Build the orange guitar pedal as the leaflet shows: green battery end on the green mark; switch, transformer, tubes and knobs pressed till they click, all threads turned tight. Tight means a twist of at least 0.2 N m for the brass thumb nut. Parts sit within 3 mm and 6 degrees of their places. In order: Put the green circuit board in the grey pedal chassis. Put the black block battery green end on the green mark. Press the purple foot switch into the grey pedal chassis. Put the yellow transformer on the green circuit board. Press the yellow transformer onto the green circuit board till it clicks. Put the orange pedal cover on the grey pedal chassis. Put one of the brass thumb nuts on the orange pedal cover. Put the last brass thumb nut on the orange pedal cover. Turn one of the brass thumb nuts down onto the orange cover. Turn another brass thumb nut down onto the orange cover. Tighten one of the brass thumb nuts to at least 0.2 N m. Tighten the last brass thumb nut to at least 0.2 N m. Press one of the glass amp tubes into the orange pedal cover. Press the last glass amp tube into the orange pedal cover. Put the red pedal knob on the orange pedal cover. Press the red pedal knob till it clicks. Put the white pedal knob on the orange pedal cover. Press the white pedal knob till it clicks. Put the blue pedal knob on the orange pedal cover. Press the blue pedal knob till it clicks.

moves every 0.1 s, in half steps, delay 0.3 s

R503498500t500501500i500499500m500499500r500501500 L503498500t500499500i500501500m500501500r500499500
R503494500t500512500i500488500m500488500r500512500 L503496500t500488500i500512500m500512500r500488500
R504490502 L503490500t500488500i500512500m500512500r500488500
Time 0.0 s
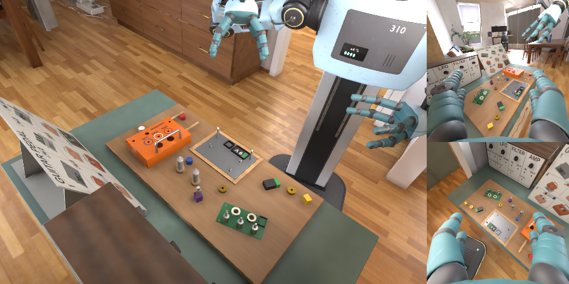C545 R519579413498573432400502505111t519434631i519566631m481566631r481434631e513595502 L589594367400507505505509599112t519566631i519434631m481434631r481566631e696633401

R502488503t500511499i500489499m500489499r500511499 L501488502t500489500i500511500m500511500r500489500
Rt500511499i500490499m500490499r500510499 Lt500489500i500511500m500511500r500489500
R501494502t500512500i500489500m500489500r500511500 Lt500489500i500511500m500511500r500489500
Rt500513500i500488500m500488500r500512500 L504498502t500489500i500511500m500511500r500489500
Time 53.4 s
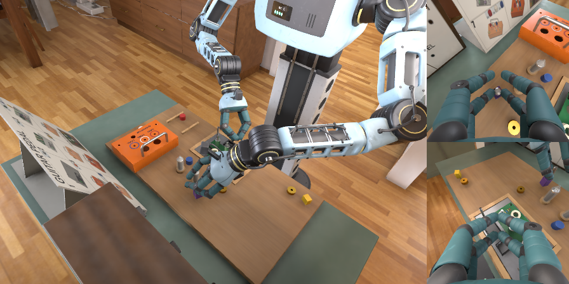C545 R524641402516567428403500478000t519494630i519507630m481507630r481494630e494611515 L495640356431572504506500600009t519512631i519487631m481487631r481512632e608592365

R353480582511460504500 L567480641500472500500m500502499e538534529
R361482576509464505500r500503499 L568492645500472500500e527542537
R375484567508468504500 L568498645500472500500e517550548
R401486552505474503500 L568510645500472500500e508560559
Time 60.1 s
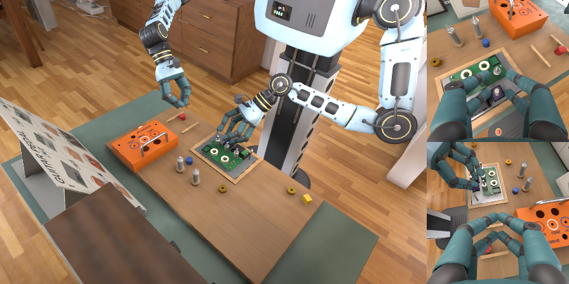C545 R480632426539577449420501440000t519494630i519507631m481506630r481493630e470579529 L518646407435572478470501595024t519520631i519480631m481480631r481520631e622609384

Le531532605
Le525526603
Ri500497498
hold
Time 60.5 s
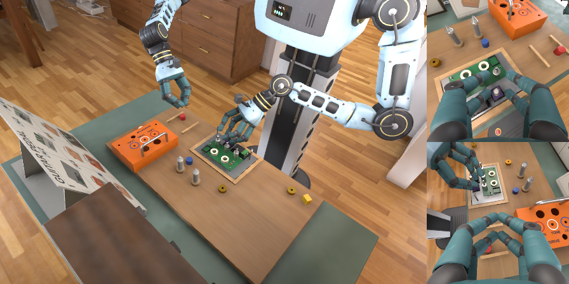C545 R480632426539577449420501440000t519494630i519507631m481506630r481493630e470579529 L518646407434573479470501595025t519520631i519480631m481480631r481520631e626614394

hold
hold
hold
L503476500
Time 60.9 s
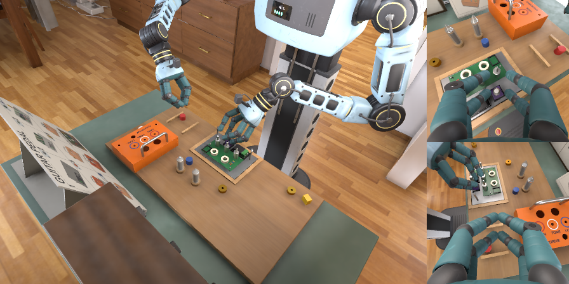C545 R480632427539577449420501440000t519494630i519507630m481506630r481493630e470579529 L518646407435573479470501595025t519520631i519480631m481480631r481520631e629617406

L506454498500502500500t500501500i500499500m500498500r500502500
L516434485500512500500
L533428467500526497500i500499500r500501500
L562446439501550494500
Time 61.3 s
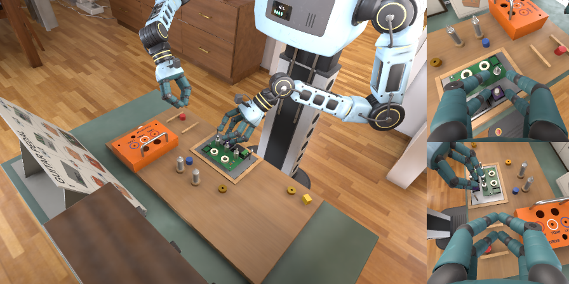C545 R480632426539577449420501440000t519494630i519507630m481506630r481493630e470579529 L518646407435572478470501595025t519520631i519480631m481480631r481520631e629617407

L587470417502572493500
L604486403501586492500
L611490395501592492500
L613490388499592493500
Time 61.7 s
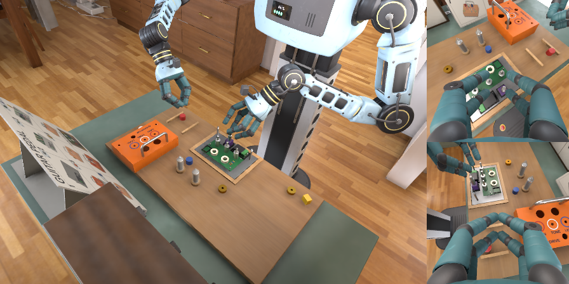C545 R480632427539576449420501440000t519494630i519507630m481506630r481493630e470579529 L522636403433573486481501598026t519521631i519479631m481478631r481522631e632614399

L612488384501590494500
L611486382499590496500
L611486385499590496500
L612488387498592497500
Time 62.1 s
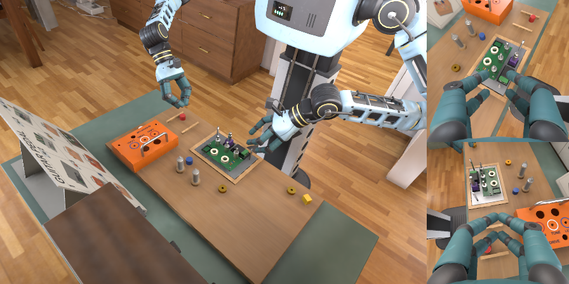C545 R480632426539577449420500440000t519494630i519507630m481506630r481493630e470579529 L540636389440578519531501595027t519521631i519479631m481478631r481521631e649589375

L610494394498590497500
L591516416499576498500
L569540439500556497500
L543552467500534497500
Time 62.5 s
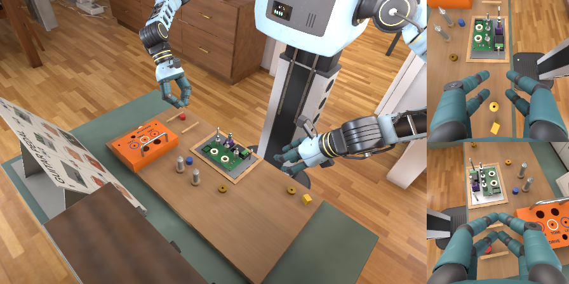C545 R480632426539577449420500440000t519494630i519507630m481506630r481493630e470579529 L558635371458580543572501569027t519521631i519479631m481478631r481521631e653574369

L523552484
L509536495
L504520499
hold
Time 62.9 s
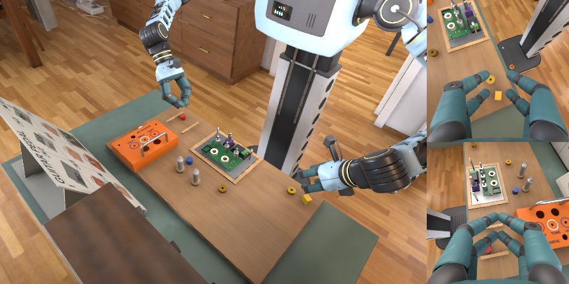C545 R480632426539577449420500440000t519494630i519507630m481506630r481493630e470579529 L571639359476580554592501540027t519521631i519479631m481478631r481521631e648578368

hold
hold
hold
L500516500
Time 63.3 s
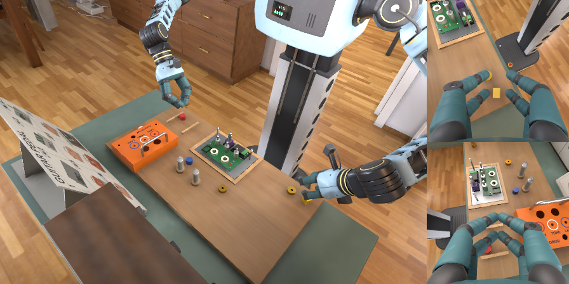C545 R480632426539577449420500440000t519494630i519507630m481506630r481493630e470579529 L572644359478581555593500537027t519521631i519479631m481478631r481521631e647580368

L500534500497502500500
L500544500
L500540500
L501528502
L501514502500500500500
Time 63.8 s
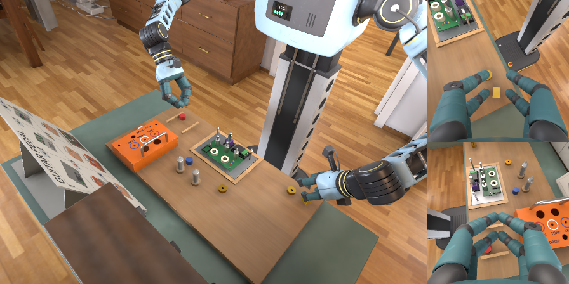C545 R480632426539577449420500440000t519494630i519507630m481506630r481493630e470579529 L572646359478581555593500537027t519521631i519479631m481478631r481521631e646581368

hold
Lt500496500i500505500m500504500r500495500
hold
Lt500496500i500505500m500504500r500495500
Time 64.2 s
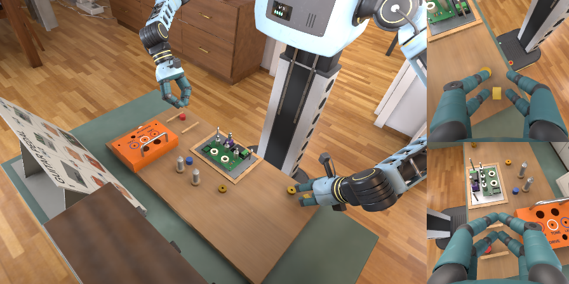C545 R480632426539577449420500440000t519494630i519507630m481506630r481493630e470579529 L572651358479581554593500537027t519521631i519479631m481478631r481521631e645584369

Lt500496500i500505500m500504500r500495500
Lt500496500m500504500r500497500
Lt500497499i500505498m500504499r500495498
Lt500489495i500518492m500518493r500481492
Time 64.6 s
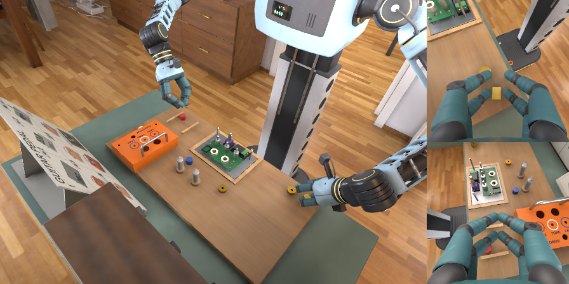C545 R480632426539577449420500440000t519494630i519507630m481506630r481493630e470579529 L572652358479581554593500537020t519518631i519482631m481481631r481518631e645584369

Ri500496499 Lt500482491i500528484m500529484r500470483
Lt500484492i500525486m500529484r500471483
Lt500506504i500490505m500501501r500502501
Lt500507504i500488505
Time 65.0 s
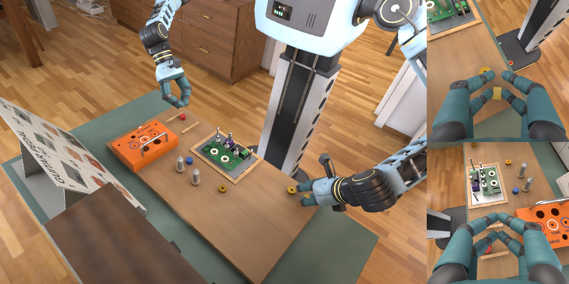C545 R480632426539577449420500440000t519494630i519507630m481506630r481493630e470579529 L572652358479581554593500537004t519511629i519491629m481485630r481513630e645584369

Lr500502501
Lr500501500
Li500498500m500503500
Lr500499500
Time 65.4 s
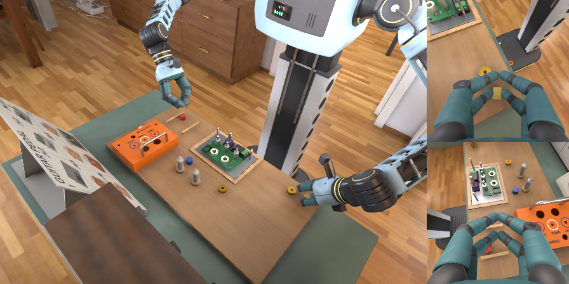C545 R480632426539577449420500440000t519494630i519507630m481506630r481493630e470579529 L572652358479581554593500537000t519510630i519494628m481485631r481513631e645584369

Li500501500
Lm500503499
L500484503r500497499
L500462503
L489432509500490500500
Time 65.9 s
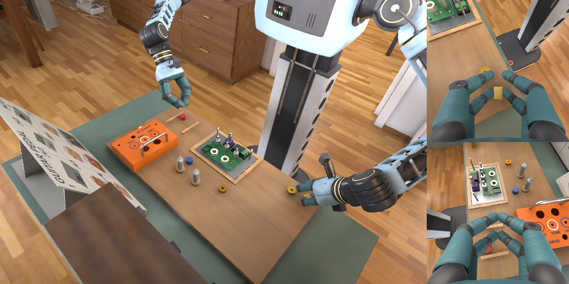C545 R480632426539577449420500440000t519494630i519507630m481506630r481493630e470579529 L572651358479581554593500537012t519514631i519486631m481486632r481516632e645584369

L471408518500476500500r500496499
L446410535500456500500m500503498
L421432549500436500500
L404460560501422502500t500499500
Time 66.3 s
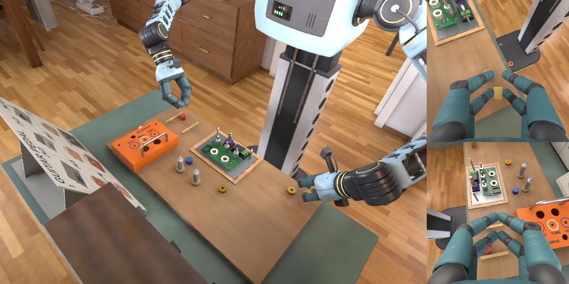C545 R480632426539577449420501440000t519494630i519507630m481506630r481493630e470579529 L571645359477581554592500539012t519514631i519487631m481486632r481515632e646582368

L395480564501412502500r500496499
L392490567501410504500r500495498
L391494568501408504500
Ri500497498 L391494568501408504500
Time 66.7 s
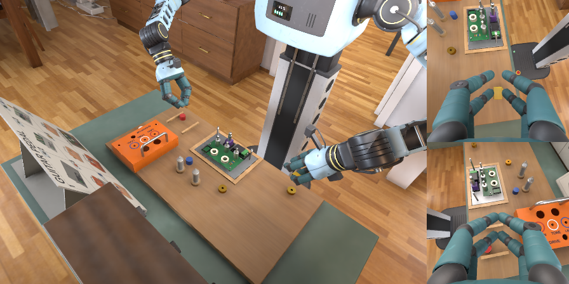C545 R480632426539577449420501440000t519494630i519507630m481506630r481493630e470579529 L558635366462582542574500568011t519514631i519487631m481486631r481515632e650577368

L389494569499408506500
L389494566499408506500m500504499
Ri500497499 L388494565498408507500
L390494564498406507500m500505499
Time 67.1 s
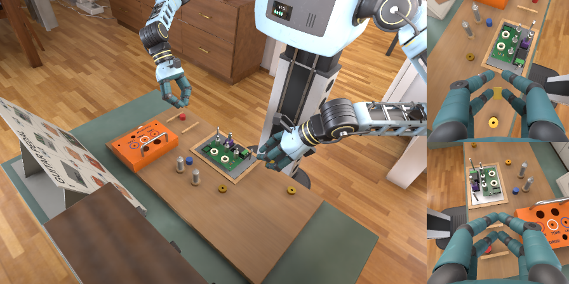C545 R480632426539577449420500440000t519494630i519507630m481506630r481493630e470579529 L540635375447583519532499595010t519513631i519487631m481485631r481514631e647583370

L391494562497404505500
L394494565498404504500
L395498567497406502500m500505498r500495498
L403512564497414502500e340538610
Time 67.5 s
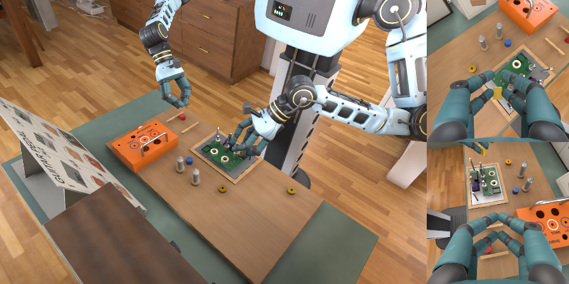C545 R480632426539577449420501440000t519494630i519507630m481506630r481493630e470579529 L523635384443582491483500599010t519513631i519487631m481485631r481514631e631603378

L414534559497424502500e366516598
L439546545497444502500m500505498
Ri500496499 L467552529
L487542515m500506498
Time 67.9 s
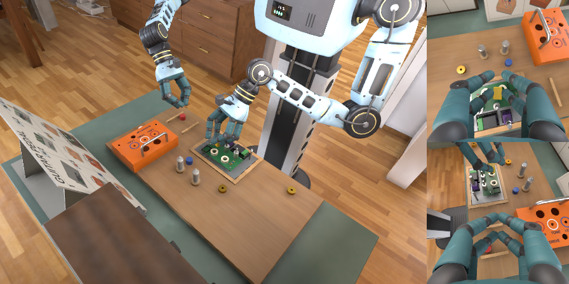C545 R480632426539577449420501440000t519494630i519507630m481506630r481493630e470579529 L506637393455582464438500579010t519513631i519487631m481486631r481514631e605615395

L498526507
L502512503500498500500
Lr500494499
hold
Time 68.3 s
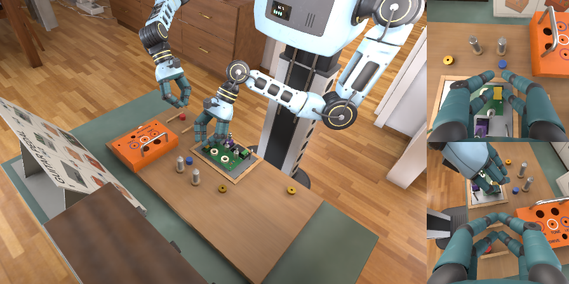C545 R480632426539577449420501440000t519494630i519507631m481506630r481493630e470579529 L500644397462581455425500566010t519513631i519487631m481486631r481514631e594616404

hold
Lr500494498
hold
hold
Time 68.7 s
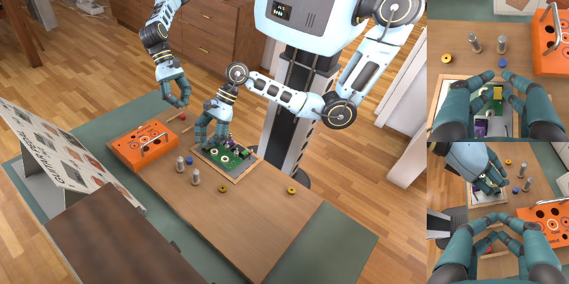C545 R480632426539577449420501440000t519494630i519507631m481506630r481493630e470579529 L500645397462581455424501565010t519513631i519487631m481486631r481514632e594616405

Lm500507498
Rm500497498 L502500499498502501500
L503502498r500494497
L503506498500502503500
Rm500497499 L504508499
L503510500
L503510500498500501500
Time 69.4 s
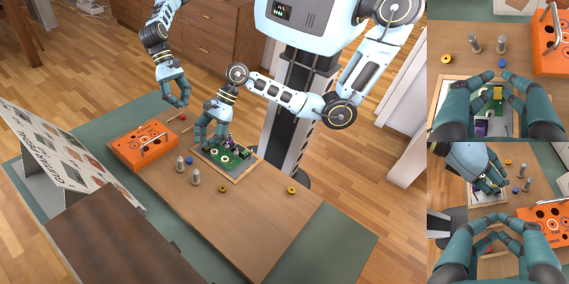C545 R480632426539577449420501440000t519494630i519507631m481506630r481493630e470579529 L500645397462581455424501565010t519513631i519487631m481486631r481514631e594616405

Lr500493498
hold
Ri500497498
hold
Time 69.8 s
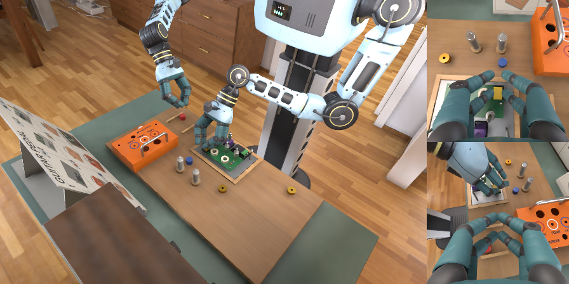C545 R480632426539577449420501440000t519494630i519507631m481507630r481493630e470579529 L500647397461580455425500566010t519513631i519487631m481486631r481514631e595616405

hold
hold
L500500500t500506500i500494500m500501498r500498498
Lt500507500i500493500m500499498r500501498
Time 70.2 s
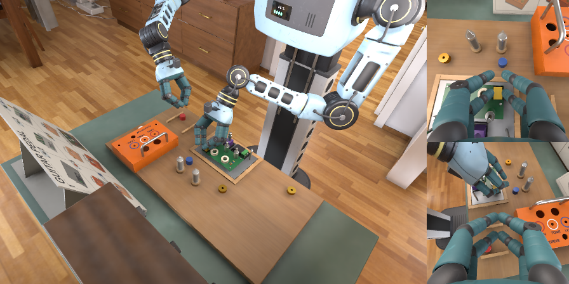C545 R480632426539577449420501440000t519494630i519507630m481507630r481493630e470579529 L500647397461580455425500566010t519513631i519487631m481486631r481514631e595616405

Lm500497498r500502498
Rm500496499 Lm500497499r500502499
L503498500m500497500r500503500
Li500499500m500496501r500504501
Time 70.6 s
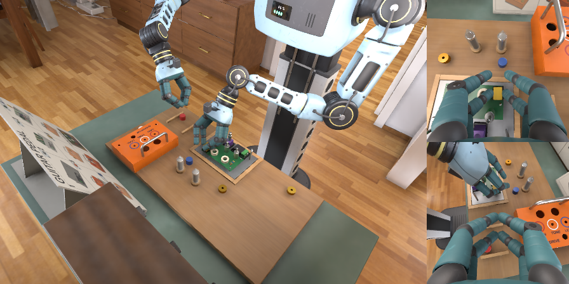C545 R480632426539577449420501440000t519494630i519507630m481507630r481493630e470579529 L500648397461580455425500566021t519519631i519482631m481485630r481515630e595616405

Lm500497502r500504502
hold
hold
hold
Lm500498501
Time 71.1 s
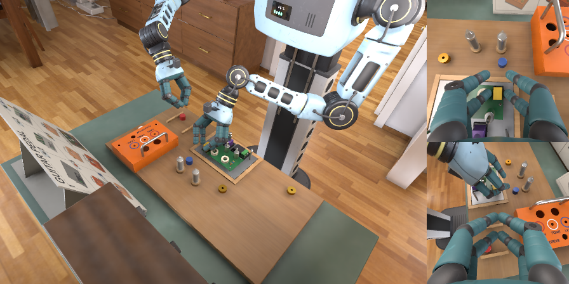C545 R480632426539577449420501440000t519494630i519507630m481506631r481493630e470579529 L500647397461580455425500566024t519520631i519480631m481481630r481519630e595616405

L503502498
Lm500498500
Lm500498500
hold
